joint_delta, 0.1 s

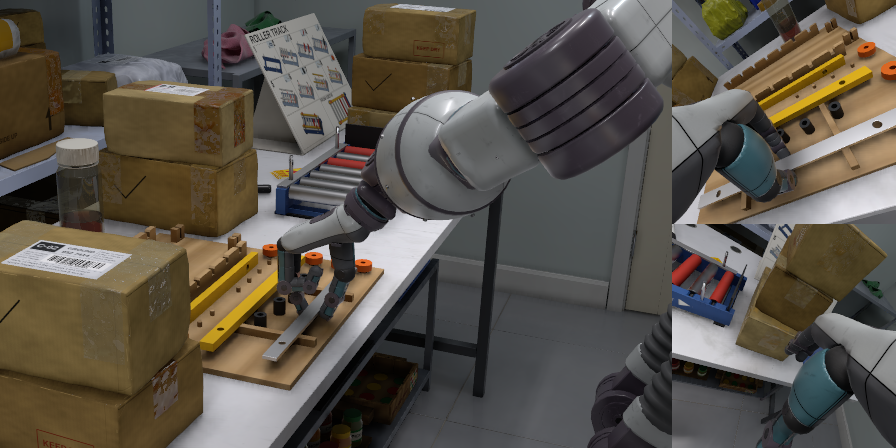R joints -19 22 52 138 44 -81 5, 304 -562 167, 0 0 -100, 94 -34 0, 119, tips 21 -14 152, 30 130 154, 6 130 155. L joints 66 72 -89 125 12 -56 85, 527 307 32, 3 0 -100, -100 -6 -3, 6, tips 21 -37 153, 24 -72 155, 9 -53 88. Torso joints 514. Base. Camera 146 1513 617, 26 -90 -34, -96 -29 3

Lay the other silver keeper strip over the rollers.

Rt500500500i500500500m500500500 L509511509517518492488494t501490498i501509497m500500497 B500500500
